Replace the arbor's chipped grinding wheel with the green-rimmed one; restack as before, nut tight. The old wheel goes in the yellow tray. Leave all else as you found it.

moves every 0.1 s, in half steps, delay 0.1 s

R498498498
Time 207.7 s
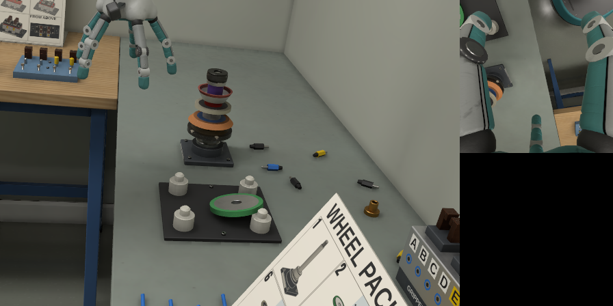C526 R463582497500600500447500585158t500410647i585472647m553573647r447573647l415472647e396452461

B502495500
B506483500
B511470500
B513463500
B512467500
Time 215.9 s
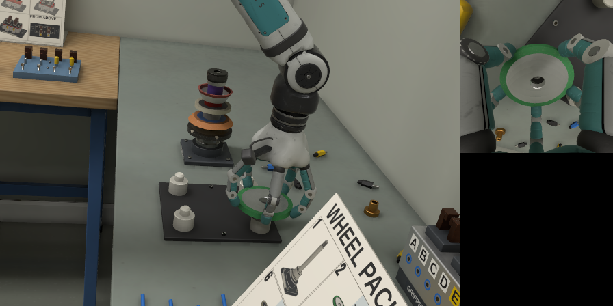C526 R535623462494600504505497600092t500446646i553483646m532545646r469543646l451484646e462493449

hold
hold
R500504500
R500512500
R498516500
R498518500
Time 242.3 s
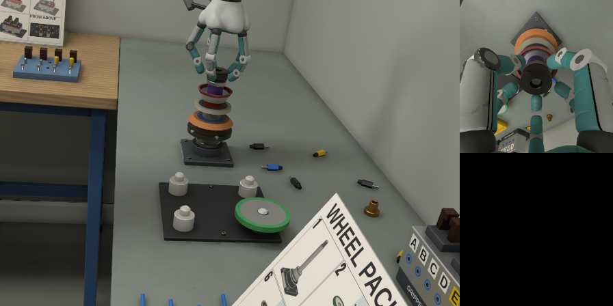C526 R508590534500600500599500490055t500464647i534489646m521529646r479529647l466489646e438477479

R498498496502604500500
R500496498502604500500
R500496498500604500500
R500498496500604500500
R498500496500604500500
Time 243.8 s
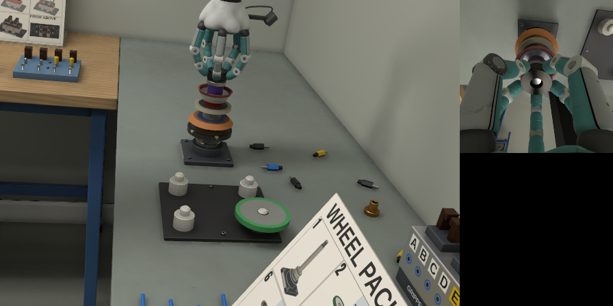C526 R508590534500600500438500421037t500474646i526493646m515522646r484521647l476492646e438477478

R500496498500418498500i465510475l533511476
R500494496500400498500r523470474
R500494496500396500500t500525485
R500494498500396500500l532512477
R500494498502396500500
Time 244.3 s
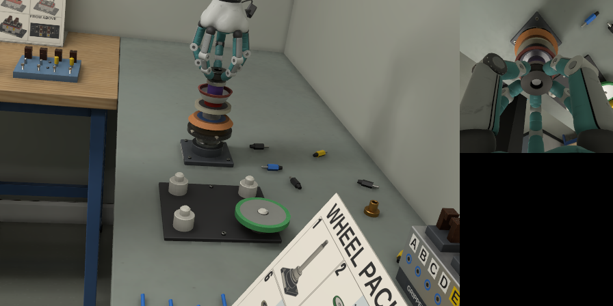C526 R508590534500600499523499403036t500474646i525493646m515522646r484521646l476491646e438477479

R500494498502394500500
R500494498500394500500
R500494498500396500500i465508476r524471474
R500494498500396500500
R500494498502396500500
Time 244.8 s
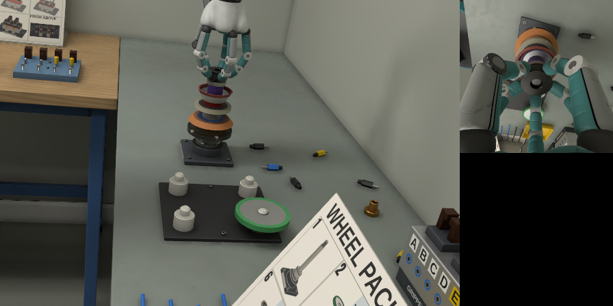C526 R508590533500600500594500467036t500474646i525493646m515521645r484521646l476492646e438477479

R500494498502396500500
R500494498500396500500
R498494498500396500500
R498494498500396500500
R498494498500396500500
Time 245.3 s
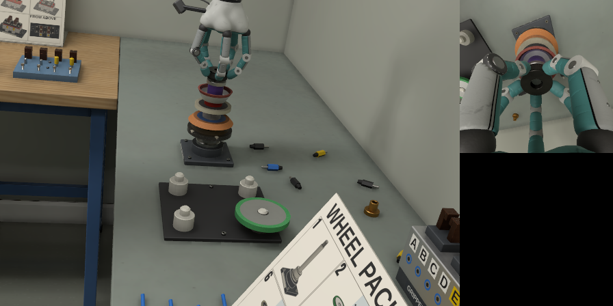C526 R508590533500600500585500552036t500474646i525493646m515521645r484521646l476492646e438477478

R498494498500396500500
R498494498500396500500m480471477r525472474l532512477
R498494498500396500500
R498494498500396500500
R498494498500396500500
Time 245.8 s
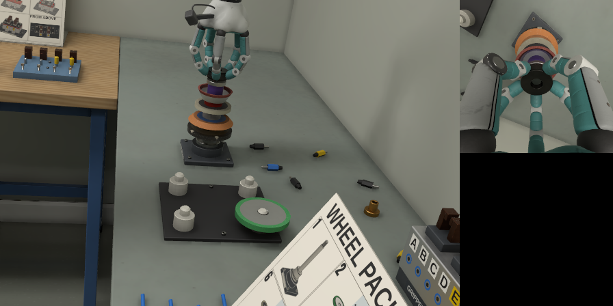C526 R508590534500600500493500600036t500474646i525492646m516521646r485521646l476492646e438476478

R498494498500396500500
R498494498500396500500
R498494498500396500500
R498494496500396500500
R498494496500394500500
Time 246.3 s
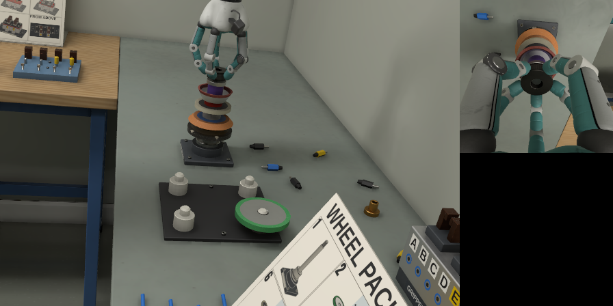C526 R508590534500600500413500549036t500474646i525492646m516521646r485521646l476492646e438477478

R498494496500394500500t500523486i467508478m481474479r522474477l529510480
R498494496500396500500t500511495i484504492m490487493r511487492l514505493
R498494496500398500500t500499500i499500500m500500501r500500501l501500500
R500496496500424500500i501500500m501500500r500501500l499500500
R500496498500466500500m500500499
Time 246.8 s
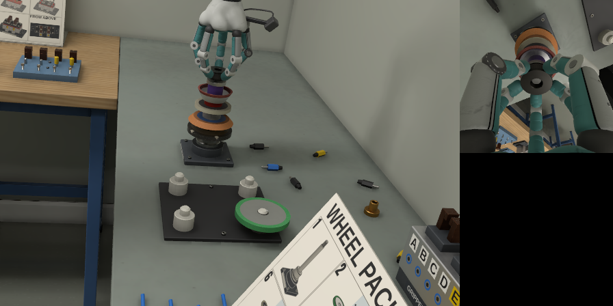C526 R508589534500600500406500465040t500472646i527492647m516522647r483522647l474491646e438476478

R500498498500492500500t500500499m500500499r500500499l500501499
Rt500499499i500499499m501501499r500501499l499500499
R498498496500528500500t500494500i505497500m503504500r497505500l494499500
R498498496500570500500t500493501i507496500m505506500r496507499l492498500
R498498496500596500500t500495501m503505501r497505500l494498501
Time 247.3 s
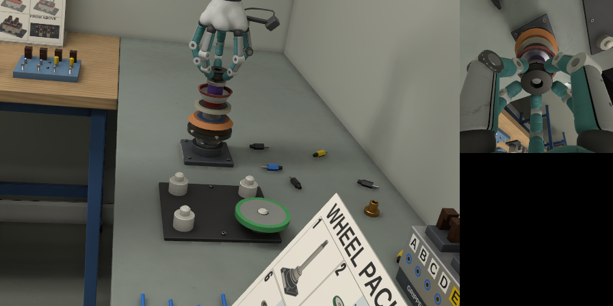C526 R508589534500600500404500472048t500468646i530490646m519526646r481526647l471491646e438477479

R500498498500604498500i503499500
R500498498500604498500
R498498496500604500500
R498498496500604500500
R500498498500604500500
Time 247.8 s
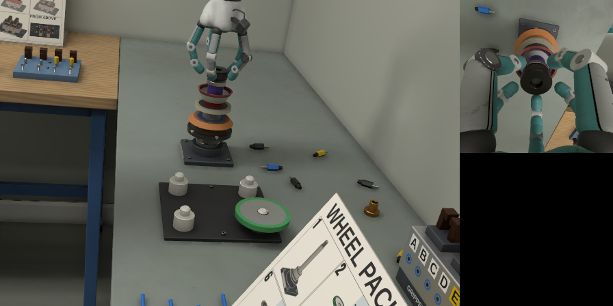C526 R508589533500600499430500572055t500465646i535489646m521529647r479529646l466489647e438477478

R500498498502604500500
R498498496502604500500
R498496496500604500500
R500496498500604500500
R500498498500604500500
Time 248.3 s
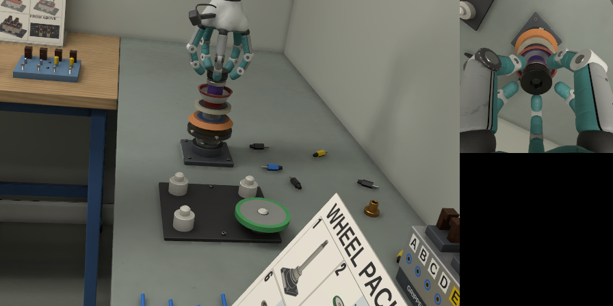C526 R508589534500600500522500598055t500465646i535489646m521529647r479529646l466489647e437476478

R500500496500604500500
R498498496500604500500
R498498498500604500500
R498498498502604500500
R500498498502604500500
